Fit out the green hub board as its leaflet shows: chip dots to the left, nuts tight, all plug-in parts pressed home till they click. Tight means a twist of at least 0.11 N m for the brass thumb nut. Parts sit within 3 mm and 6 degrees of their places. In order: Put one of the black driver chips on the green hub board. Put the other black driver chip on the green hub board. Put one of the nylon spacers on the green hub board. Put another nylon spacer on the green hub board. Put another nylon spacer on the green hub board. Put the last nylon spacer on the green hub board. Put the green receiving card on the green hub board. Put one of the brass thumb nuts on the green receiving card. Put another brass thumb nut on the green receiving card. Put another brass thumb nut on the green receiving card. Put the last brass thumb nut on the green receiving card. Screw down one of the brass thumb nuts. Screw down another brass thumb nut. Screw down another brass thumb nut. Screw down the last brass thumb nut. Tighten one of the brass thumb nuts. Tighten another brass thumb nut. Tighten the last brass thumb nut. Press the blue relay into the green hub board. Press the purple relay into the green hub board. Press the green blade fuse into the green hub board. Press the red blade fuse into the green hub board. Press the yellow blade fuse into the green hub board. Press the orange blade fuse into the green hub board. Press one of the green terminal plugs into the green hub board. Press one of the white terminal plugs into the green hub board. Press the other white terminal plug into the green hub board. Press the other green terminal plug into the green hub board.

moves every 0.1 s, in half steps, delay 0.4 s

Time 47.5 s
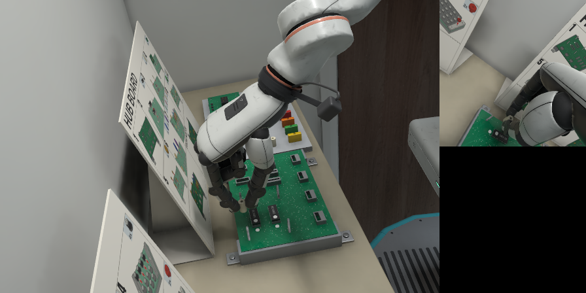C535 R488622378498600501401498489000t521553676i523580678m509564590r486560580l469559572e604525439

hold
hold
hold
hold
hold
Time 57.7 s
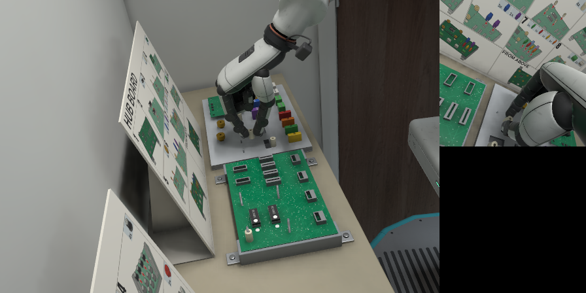C535 R493629445501600500400501507000t521551676i523579678m509563590r486559580l469559573e621523448

R499484476500498500500
R493476454500496500500
R491476431500492500500
R489478417500490500500
R488482406500490500500
R488484403497490500500
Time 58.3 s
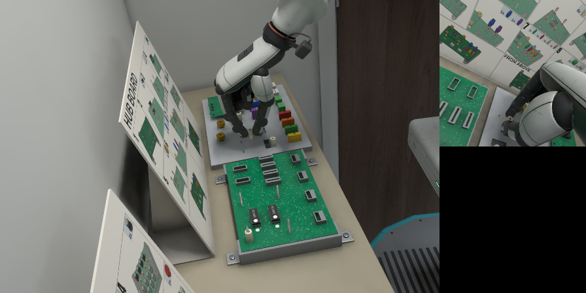C535 R492626440501600500400501506000t521551676i523579678m509564589r486561579l469560572e622523449

R488488403497490500500
R490490410499490502500
R491494416499492502500
R492498427497492500500
R493502441497494500500
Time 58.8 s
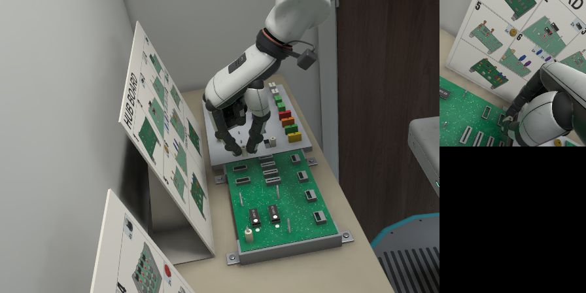C535 R489622416500600501400501497000t521551676i523579678m509564589r486561579l469560572e616523447

R495506458497496500500
R498508473497496500500
R500508487
hold
hold
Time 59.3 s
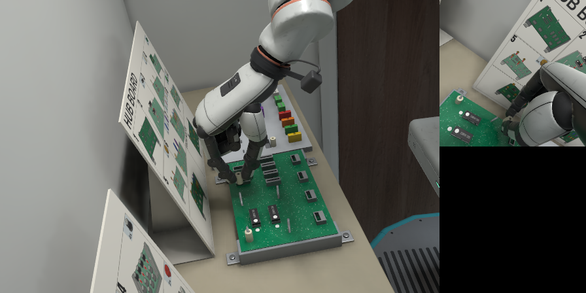C535 R486622397500600501400500491000t521551676i523579678m509564589r486561579l469560572e609524444

hold
hold
hold
R502496504
hold
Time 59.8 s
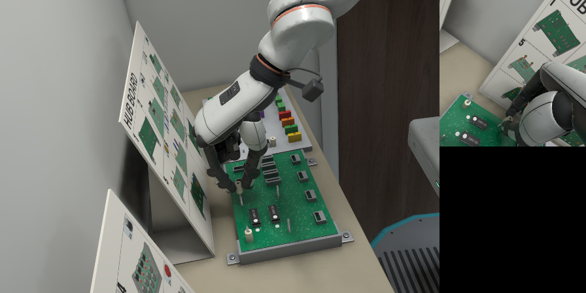C535 R486623395500600500401500490000t521551676i523579678m509564589r486561579l469560572e608524443

R500498503
hold
hold
R502500501
R502502501502500501500
R503504502
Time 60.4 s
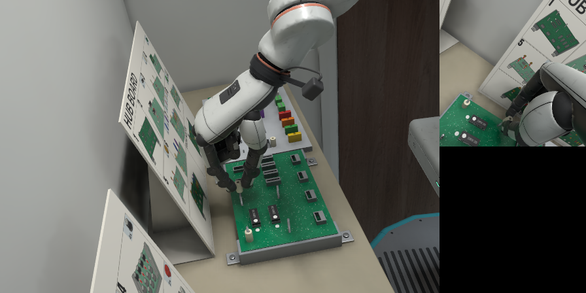C535 R486623396500600500401500490000t521551676i523579678m509564589r486561579l469560572e608524443

R503504502
R502506501
R502506501
R502504501
hold
hold
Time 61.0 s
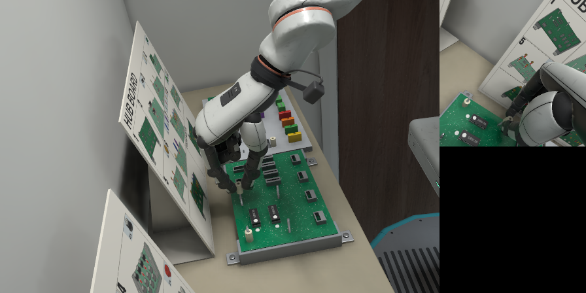C535 R486624396500600501401500490000t521551676i523579678m509564589r486561579l469560572e607524443

hold
R502514501
R502530501
R502534501
R502524501
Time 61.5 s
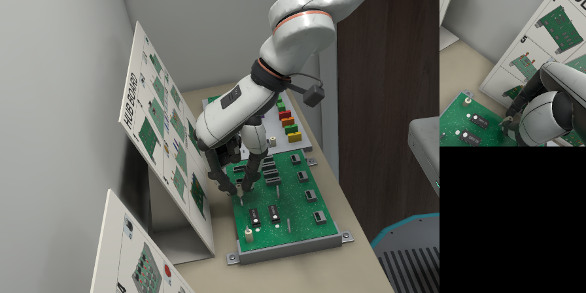C535 R486625396500600501401500490000t521551676i523579678m509564589r486561579l469560572e607524443

R503510502
hold
hold
hold
Rt501505499i501496499
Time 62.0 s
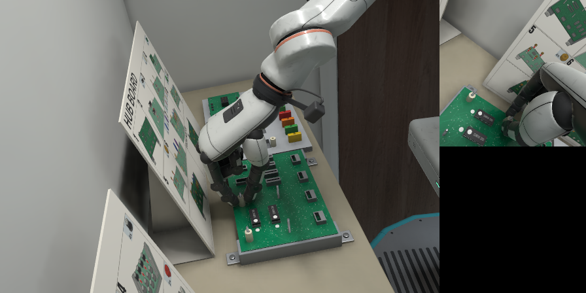C535 R486632395500600501401500490000t521551676i523579678m509564589r486561579l469560572e605525442

Rt500501500i500499500
Rt500499500i500501500
Rt500498500i500501500
Rt500498500i500502500
Rt500497500i499503500
Rt500497500i499504500
Rt500499500m500500501r500500501l500500501
Rt500499500i499503500m500501505r500496504l500499502
Ri500502500m500500507r500497509l501497508
Rm500498511r500498506l501498505
Rm499499506r500499504l501498507
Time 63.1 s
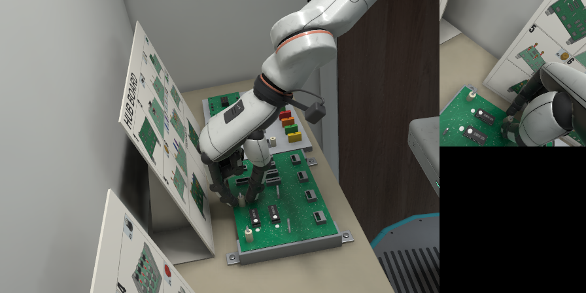C535 R486632396500600501401500490005t521547677i522583678m509564589r486561579l469560572e605525442

Rr500500503l501499506
Rm499500503
Rm500500503r500500503
Rm500500503r500500503
Rm500500503r500500503l500500501
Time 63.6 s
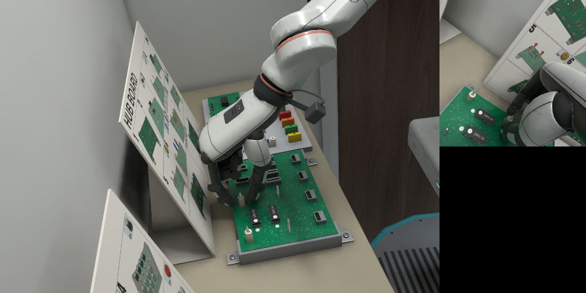C535 R486632396500600501401500490006t521547677i522586678m509563600r486557587l469556580e605525442

R502488504r500500503
R504470508499502502500
R512454527499508502500
R522450553500516500500
R533460577501524498500
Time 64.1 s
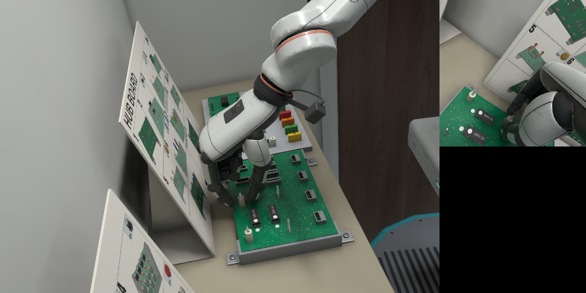C535 R486632396500600501401500490006t521547677i522586678m509562604r486557592l470556584e605525442

R540476591501528498500
R544494602500532497500
R544504602500532497500
R542514601501530498500
R540520594502528497500
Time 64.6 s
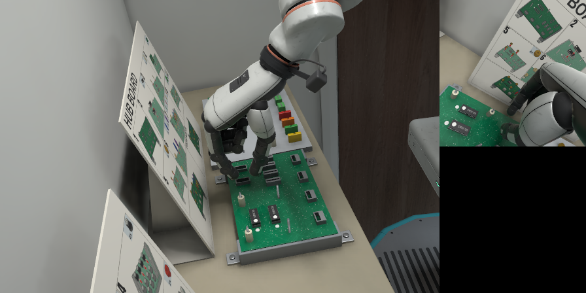C535 R491621408499600500400499503006t521547677i522586678m509562605r486557594l469556585e618523448

R535524582502526497500
R529524569502522497500
R521524550504516498500
R513522531503510500500
R509516517503506500500
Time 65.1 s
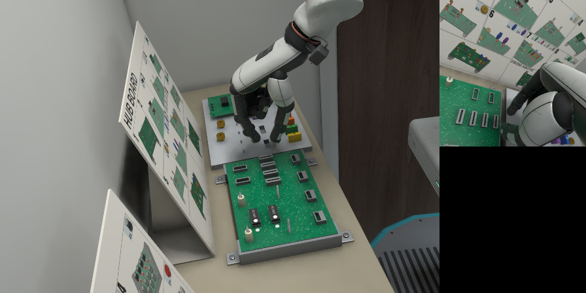C535 R503624433500600499405500530006t521547677i522586678m509562605r486557594l469556585e631524451

R504506508
R500502503501500498500
hold
hold
R493514505
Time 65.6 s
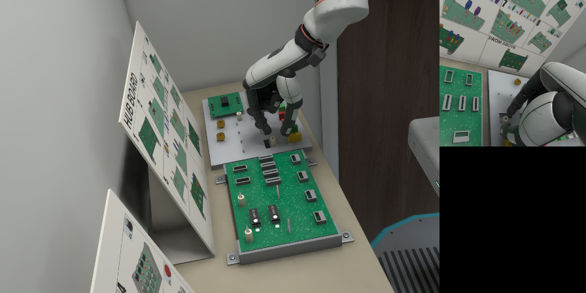C535 R507629443500600499409500541006t521547677i522586678m509562605r486557594l469556585e633524451

R487526507
R488530506
R495524503
R500514503
hold
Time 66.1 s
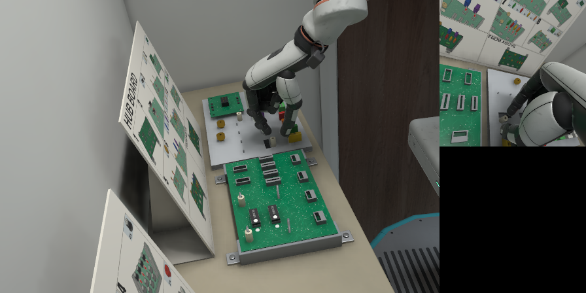C535 R506631444501600500409501540006t521547677i522586678m509562605r486557594l469556585e630524450

hold
Rt500503500i500496500
Rt500505500i500494500
Ri500494500
Rt500505500i501494500
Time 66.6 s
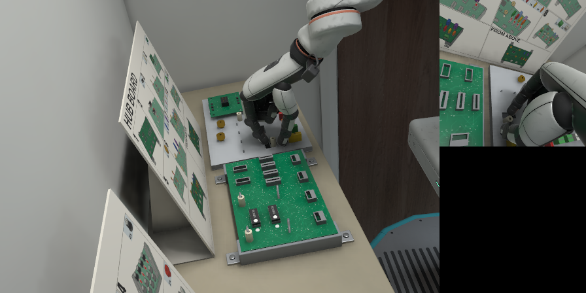C535 R505636444501600500409501541006t521547677i522586678m509562605r486557594l469556585e628524450

Rt500501500i500498499
Rt500504499i501494498m500499499r500500499l501500499
Rt501508497i501491497m500500496r500500496l501500496
Rt501510497i502490497m500500495
Rt501510497m500500495r500500496l501501496
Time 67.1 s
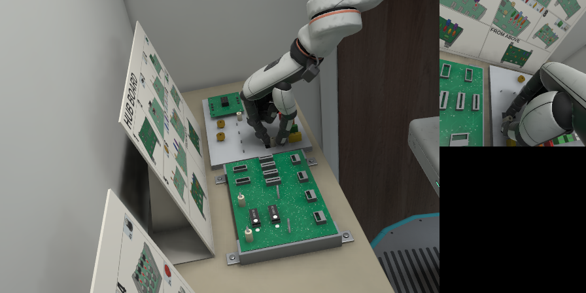C535 R505636444501600500409501541000t521551677i523580679m509562605r486557594l469556585e628524450

Rt501510497i502490497m500500496r500500496l501501496
Rm500500496r500500496
R500494500m500500496r500501496l500501497
R500490500m500500496r499501496l500501497
R502484501t502510497m500500496r499501496l500501497
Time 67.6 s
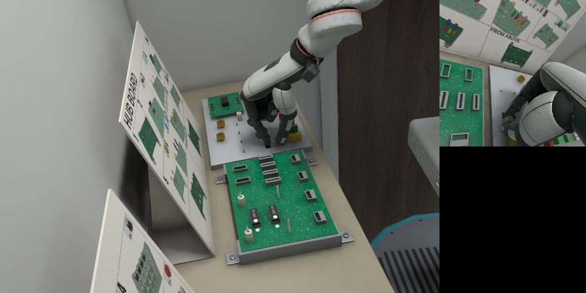C535 R505636444501600500409501541000t521551676i523579678m509562599r486557588l470557580e628524450

R502478501m500500496r499501496l500501497
R500474500m500500496l500501497
R500474500
R502484501m500501497r500502499
hold
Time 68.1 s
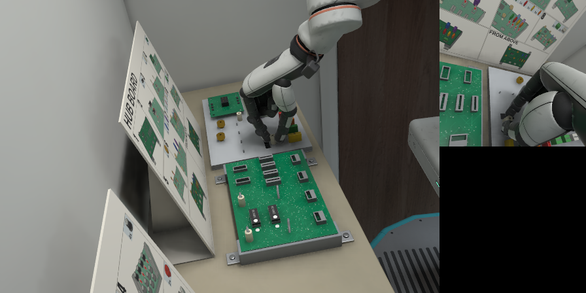C535 R505633444501600500409501541000t521552676i523579679m509563593r486558582l469558575e629524450

hold
Rr500502499
hold
hold
R500500500
R497500500
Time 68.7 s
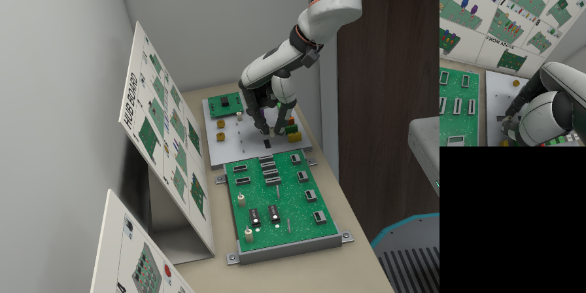C535 R505629444501600500409501541000t521552676i523579679m509564589r486561580l469559572e631524450

hold
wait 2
R502490481502496501500
R504480457500490503500
R504476431499486502500
R505480414500482500500
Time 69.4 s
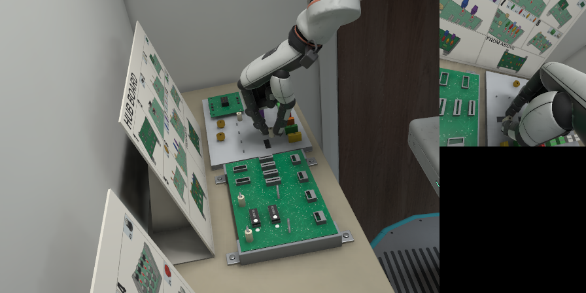C535 R504629444501600500409501541000t521552676i523579679m509564589r486561580l469559572e630524450

R503482403500478500500
R503484397499476502500
R503488394499476502500
R503490394499476502500t503510497
R504492393497476500500
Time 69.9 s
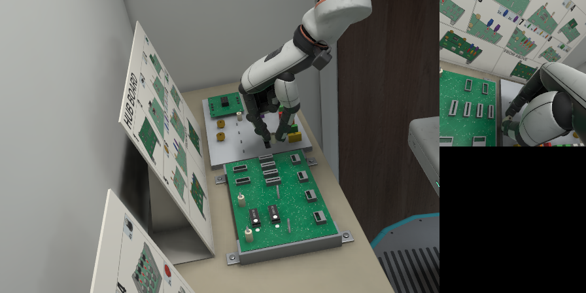C535 R505625428499600501404499530000t521552676i523579679m509564589r486561580l469559572e630524452

R504494396496476502500
R503496403496476502500
R503498410496478502500
R503500426497482500500
R503504441497486500500
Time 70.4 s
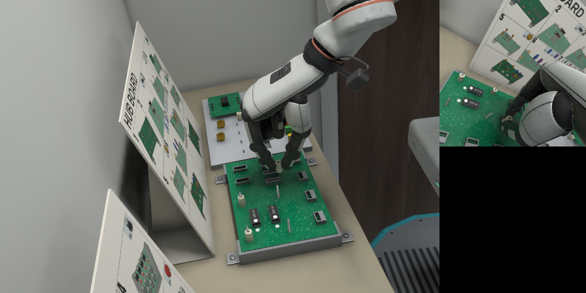C535 R505622399497600502400497508000t522552676i523579679m509564589r486561580l469559572e623523451

R501506460497490500500
R502508476497494500500
R500504490
R501502498
hold
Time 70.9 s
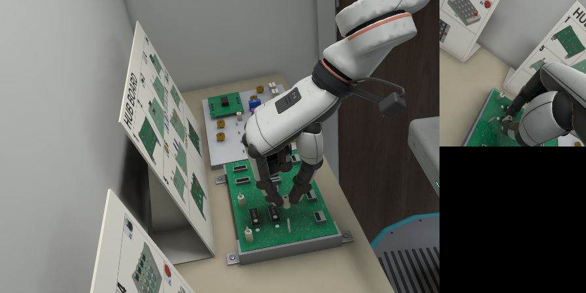C535 R505622378496600501400496491000t522552676i523579679m509564589r486561580l469559572e616523446

hold
R500500503499500502500
R500502503
R500502503499500502500
R500502503
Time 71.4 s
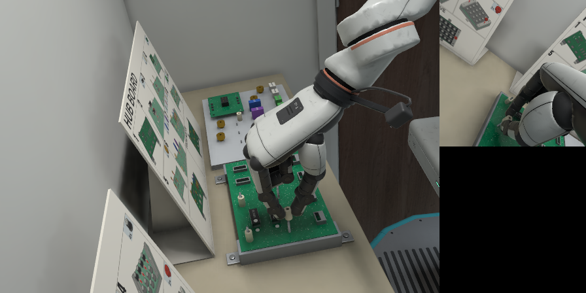C535 R505623376496600500401496490000t522552676i523579679m509564589r486561580l469559572e616523446

R500504503
R502506501
R502506501
hold
hold
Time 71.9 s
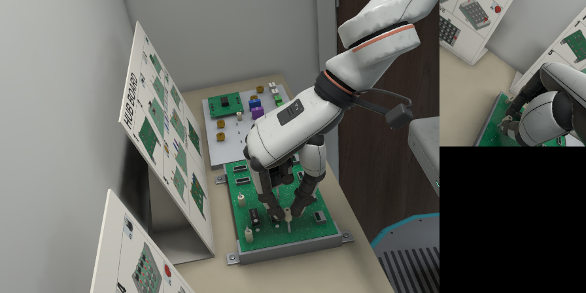C535 R505624376495600500401495490000t522552676i523579679m509564589r486561580l469559572e616523446

hold
R500514503
R500528503
R502532501500500503500
R502524501
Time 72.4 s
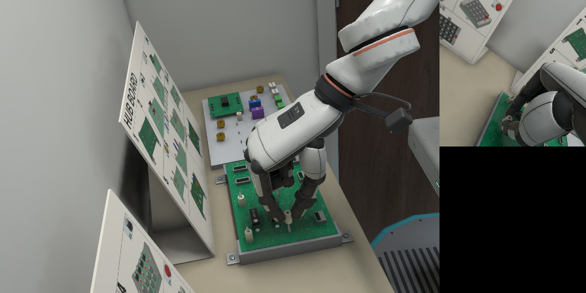C535 R505625376495600500401495490000t522552676i523579679m509564589r486561580l469559572e615523445

R503512502
hold
hold
hold
Rt501505499i501495498
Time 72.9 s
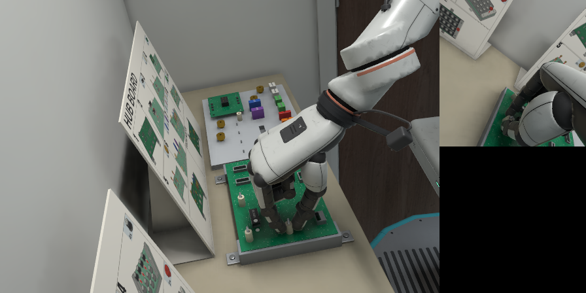C535 R505632376494600500401494490000t522552676i523579679m509564589r486561580l469559572e613523444

Rt501500500i500499500
Rt500499500i500501500
Rt500498500i500502500
Rt500498500i500502500
Rt500497500i499503500
Rt500494500i499506499m500499506r500499502l500500503
Rt499493500i499505499r500497509l500498505
Rt499493501i499503500m500499511r500499507l501496506
Rm500499508r500499504l501498507
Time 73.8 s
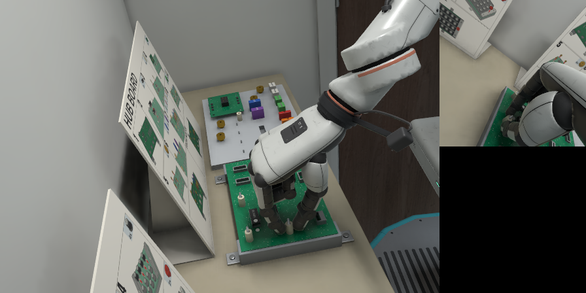C535 R505632376494600500401494490001t522550676i524582679m509564589r486561580l469559572e614523444

Rt499496501m500501506r500500503
Rm500500503l500501504
Rm500500503r500500503l500500503
Rm500500503r500500503
Rm500500503
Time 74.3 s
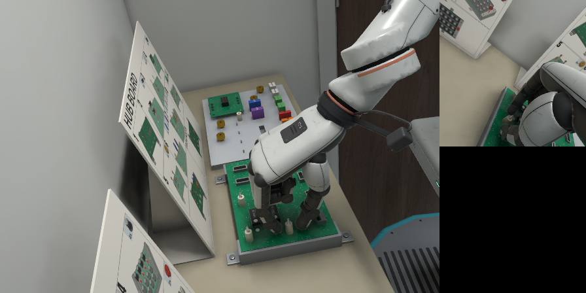C535 R505632376494600500401494490009t522544676i522587679m509562600r486559587l469556580e614523444

R499492507500498500500r500499502l501499501
R498476519r500499502
R494464539500494500500t500501500
R489462565500490500500t500504500
R485468586500488500500t500505500
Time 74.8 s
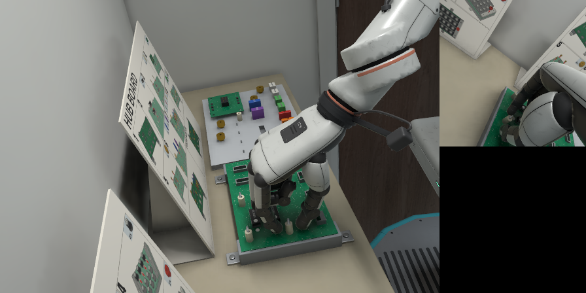C535 R505631377494600500401494489011t521542677i522586679m509562605r486558592l469556584e614523444

R485478593500488497500
R483486594501486498500
R484490590501486498500
R486492588501488498500
R484494587501488498500
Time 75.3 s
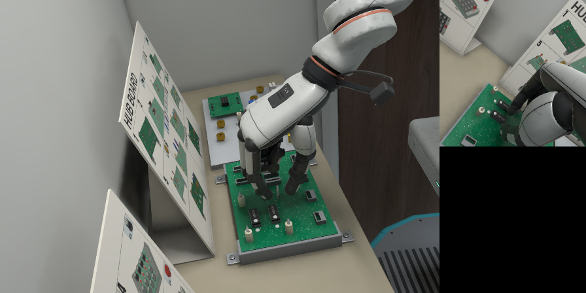C535 R502623394495600499402495481007t521546677i522586679m509562605r486557593l470555585e623523450

R484496587501488498500
R486498588501486498500
R485500596503486500500
R482502606503484500500
R481506610502484497500
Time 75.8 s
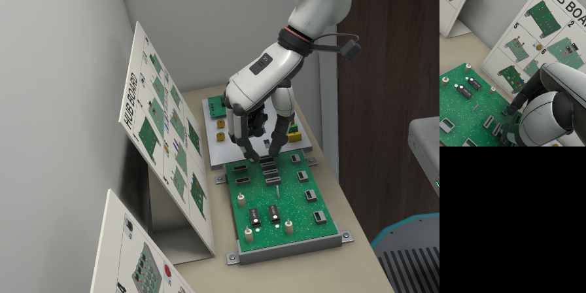C535 R498622418497600498405496469006t521547677i522586679m509562605r486557593l470555585e626523450

R481508607502484497500
R481510607504484498500
R482512606504484498500
R483514602502486497500
R486514591502488497500
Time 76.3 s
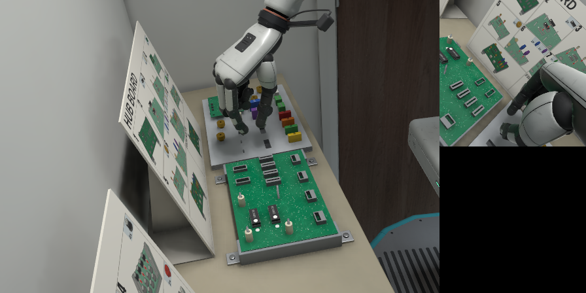C535 R494623445498600498411498455006t521547677i522586679m509562605r486557593l470555585e618523449

R487516577501488498500
R491516557501492498500
R494518539503494500500
R498516522
R501508508
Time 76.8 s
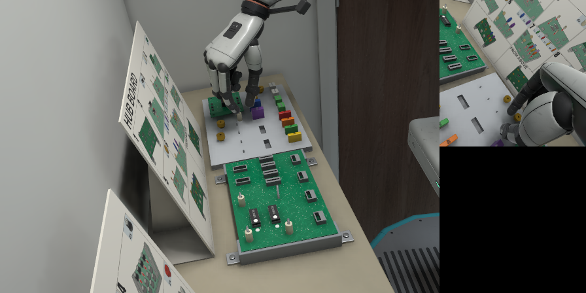C535 R490626471500600498418499443006t521547677i522586679m509562605r486557593l470555585e603525456

hold
hold
hold
hold
hold
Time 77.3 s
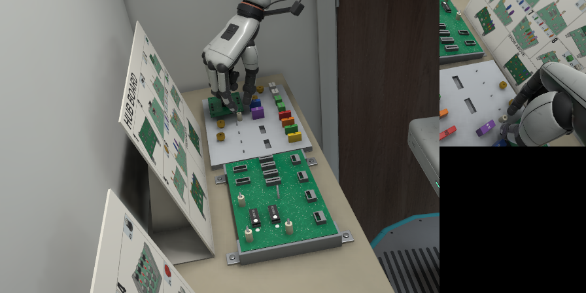C535 R489630477500600499419500441006t521547677i522586679m509562605r486557593l470555585e599526459

R501498498
hold
R503498500
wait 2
R497508495
R490522490
R489530491501500498500
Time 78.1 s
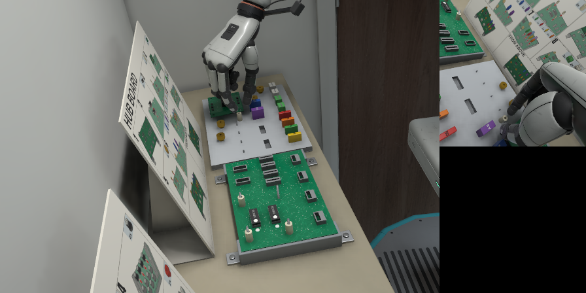C535 R489629477500600500419500441006t521547677i522586679m509562605r486557593l470555585e599526458

R495526496
R500516500
R503504500499500502500
hold
hold
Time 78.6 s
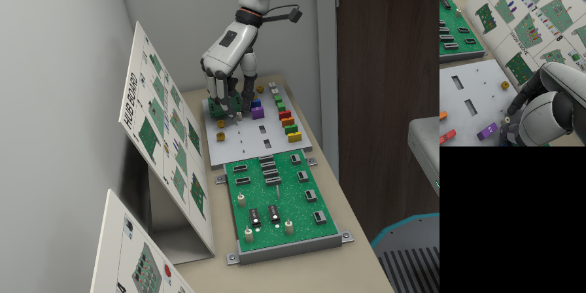C535 R487634475501600500419501441006t521547677i522586679m509562605r486557593l470555585e596527459

Rt500502500i500497500
Rt500506500i501494500
Ri501493500
Rt500506500i501493500
Rt500501499i500498499
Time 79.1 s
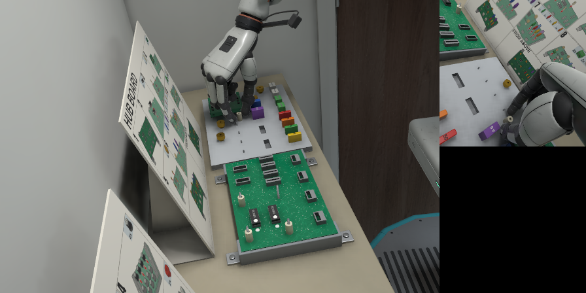C535 R487636475501600500419500441006t521547677i522586679m509562605r486557593l470555585e595527460

Rt500505498i500495498m500500499l500500499
Rt501509497i501491497m500500495r499500496l501501497
Rt501511497i502490497l501501496
Rm500500495r500500496l501501496
Rt501511497i502489496m500500496r500500496l501501496
